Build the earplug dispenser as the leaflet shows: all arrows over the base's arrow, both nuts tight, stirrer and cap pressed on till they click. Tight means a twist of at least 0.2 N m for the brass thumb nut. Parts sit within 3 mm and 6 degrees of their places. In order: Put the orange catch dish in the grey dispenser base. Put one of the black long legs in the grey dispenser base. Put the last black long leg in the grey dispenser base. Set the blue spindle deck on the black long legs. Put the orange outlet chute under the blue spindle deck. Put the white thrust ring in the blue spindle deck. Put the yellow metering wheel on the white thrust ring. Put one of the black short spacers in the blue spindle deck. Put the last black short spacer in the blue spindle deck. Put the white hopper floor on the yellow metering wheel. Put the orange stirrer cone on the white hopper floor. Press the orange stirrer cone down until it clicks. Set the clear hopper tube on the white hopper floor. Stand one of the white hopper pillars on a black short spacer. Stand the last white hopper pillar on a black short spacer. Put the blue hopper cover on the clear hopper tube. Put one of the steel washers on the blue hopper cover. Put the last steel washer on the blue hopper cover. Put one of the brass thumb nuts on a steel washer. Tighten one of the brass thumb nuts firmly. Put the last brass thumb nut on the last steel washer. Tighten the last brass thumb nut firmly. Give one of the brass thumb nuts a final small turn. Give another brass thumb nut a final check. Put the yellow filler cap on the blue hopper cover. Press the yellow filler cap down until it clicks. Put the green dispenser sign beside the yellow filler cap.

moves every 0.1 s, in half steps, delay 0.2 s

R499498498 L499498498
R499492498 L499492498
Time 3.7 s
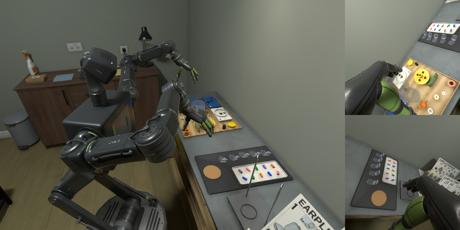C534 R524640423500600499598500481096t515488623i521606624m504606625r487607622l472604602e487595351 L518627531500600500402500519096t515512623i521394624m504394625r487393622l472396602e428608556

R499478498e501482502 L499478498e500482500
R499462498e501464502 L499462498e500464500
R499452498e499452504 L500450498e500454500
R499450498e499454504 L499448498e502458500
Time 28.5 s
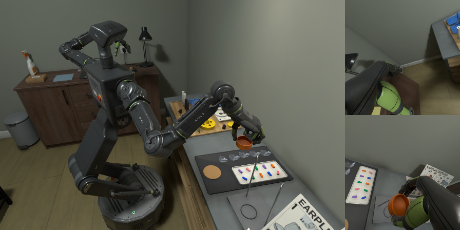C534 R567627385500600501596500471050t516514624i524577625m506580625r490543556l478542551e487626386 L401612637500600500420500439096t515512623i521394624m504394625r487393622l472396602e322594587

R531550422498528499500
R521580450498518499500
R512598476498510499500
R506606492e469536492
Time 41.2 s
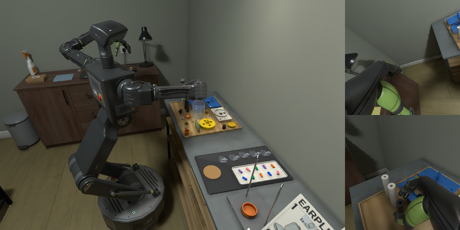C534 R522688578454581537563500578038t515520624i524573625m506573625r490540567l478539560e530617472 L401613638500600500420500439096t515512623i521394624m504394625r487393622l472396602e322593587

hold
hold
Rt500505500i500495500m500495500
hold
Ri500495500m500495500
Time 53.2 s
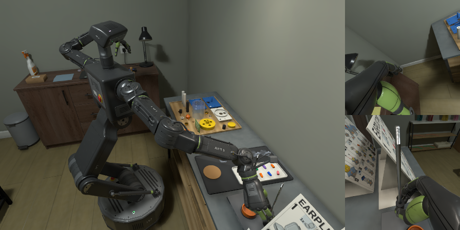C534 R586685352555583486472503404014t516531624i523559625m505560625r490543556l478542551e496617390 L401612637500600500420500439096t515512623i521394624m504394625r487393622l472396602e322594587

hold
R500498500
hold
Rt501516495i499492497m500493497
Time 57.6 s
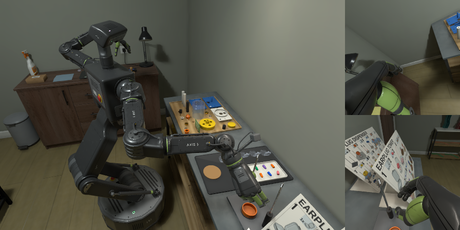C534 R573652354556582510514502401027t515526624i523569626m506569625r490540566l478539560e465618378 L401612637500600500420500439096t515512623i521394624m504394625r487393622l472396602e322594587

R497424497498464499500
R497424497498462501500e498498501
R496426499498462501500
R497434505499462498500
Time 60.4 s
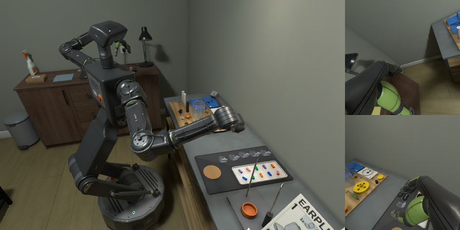C534 R554637429474583549586498550030t515524624i523569626m506569625r490540566l478539560e477623382 L401612637500600500420500439096t515512623i521394624m504394625r487393622l472396602e322594587

R489514578498464501500
R489516578500464500500
R489514578499464498500
R489514576499464498500
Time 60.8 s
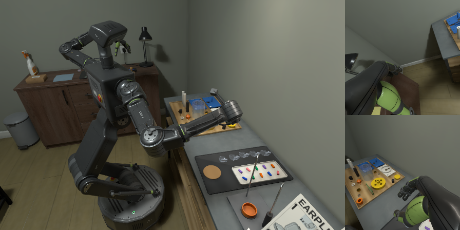C534 R551641445461583539570498572030t515524624i523569626m506569625r490540566l478539560e486620385 L401612637500600500420500439096t515512623i521394624m504394625r487393622l472396602e322594587

R489514578500464500500
R489514578500464500500
R488514579499464498500
R487514577498464499500
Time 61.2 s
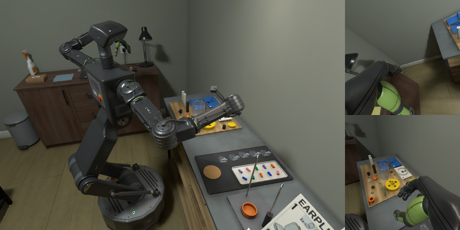C534 R549644459453584529550498586030t515524624i523569626m506569625r490540566l478539560e497615391 L401612637500600500420500439096t515512623i521394624m504394625r487393622l472396602e322594587

R486514579498464501500
R486514579500462500500
R486514579499464498500
R484514580499464498500e556476569
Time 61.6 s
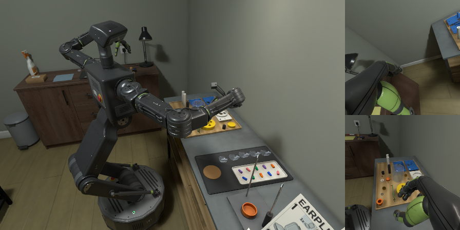C534 R545647476448584514525499597030t515524624i523569626m506569625r490540566l478539560e509609401 L401612637500600500420500439096t515512623i521394624m504394625r487393622l472396602e322594587

R483514578499464498500e553476574
R483512578499464498500e548482578
R481514578500464500500e546486587
R482514574500466500500
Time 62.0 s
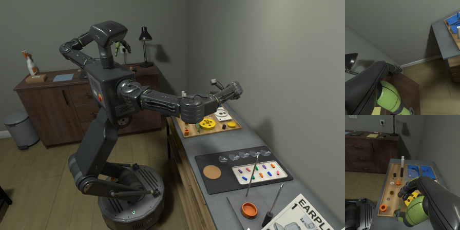C534 R542650492447585498497500600030t515524624i523569626m506569625r490540566l478539560e521605417 L401612637500600500420500439096t515512623i521394624m504394625r487393622l472396602e322594587

R484514567499468498500
R486516558499472498500
R487518548500478500500
R489520534500484500500
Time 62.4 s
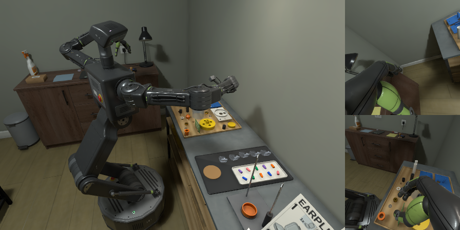C534 R539654507449585485472501596030t515524624i523569626m506569625r490540566l478539560e529604435 L401612637500600500420500439096t515512623i521394624m504394625r487393622l472396602e322594587

R494520523500490500500
R498514509
hold
hold
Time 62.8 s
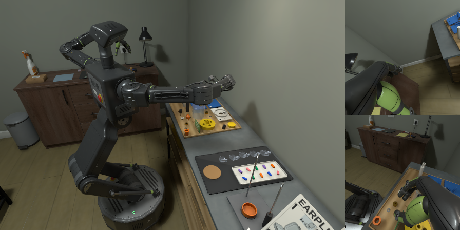C534 R537658514451584479462501592030t515524624i523569626m506569625r490540566l478539560e531606443 L401613638500600500420500439096t515512623i521394624m504394625r487393622l472396602e322594587

hold
hold
hold
R499500496
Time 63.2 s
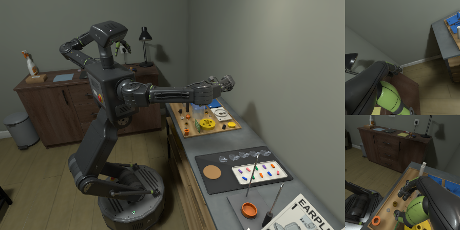C534 R537659514451584479462501592030t515524624i523569626m506569625r490540566l478539560e531606443 L401613637500600500420500439096t515512623i521394624m504394625r487393622l472396602e322594587

R498500494
hold
R499498498
hold
B501501501
R499498498 B505507511
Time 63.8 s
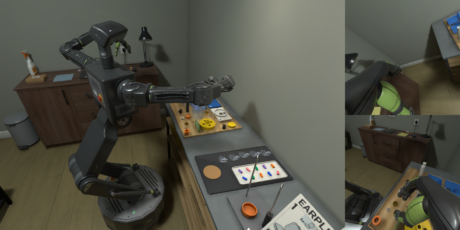C534 R537659514451584479462501592030t515524624i523569626m506569625r490540566l478539560e530606442 L401612637500600500420500439096t515512623i521394624m504394625r487393622l472396602e322594587

B512519528
B519532545
B524540555
R497498513498498498500 B525541557
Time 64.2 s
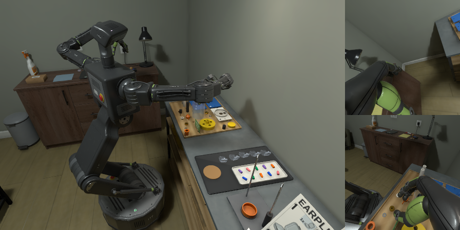C534 R535659530452585476455500589030t515524624i523569626m506569625r490540566l478539560e533606460 L390611643500600501425500434096t515512623i521394624m504394625r487393622l472396602e315594589

B523537551
B516527537
B508513518
hold
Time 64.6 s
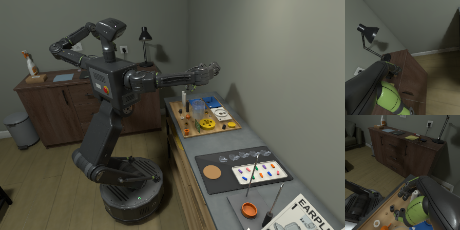C534 R525659569457584467442502581030t515524624i523569626m506569625r490540566l478539560e535606497 L364614660501600499436500423096t515512623i521394624m504394625r487393622l472396602e299594592

hold
hold
hold
hold
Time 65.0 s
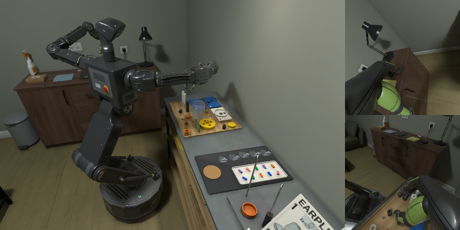C534 R525659568457585468441501581030t515524624i523569626m506569625r490540566l478539560e535606498 L364612657500600500436500423096t515512623i521394624m504394625r487393622l472396602e299594592

R496498504
hold
hold
R502512496
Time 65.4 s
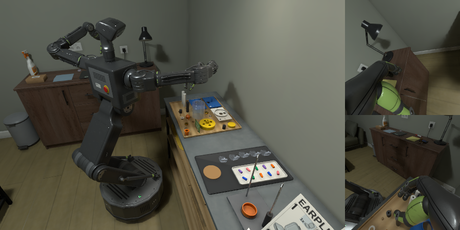C534 R525659569457585468441501581030t515524624i523569626m506569625r490540566l478539560e534606499 L364613659500600500436500423096t515512623i521394624m504394625r487393622l472396602e299594592

R500530496
R500546498
R500556498
R500560496
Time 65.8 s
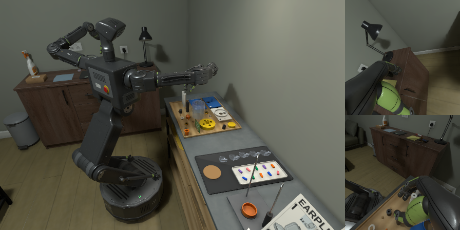C534 R525665569457585468441501581030t515524624i523569626m506569625r490540566l478539560e535609499 L364612658500600500436500423096t515512623i521394624m504394625r487393622l472396602e299594592

R502556496502502500500 L500498498
R502542496
R500528498
R500514498
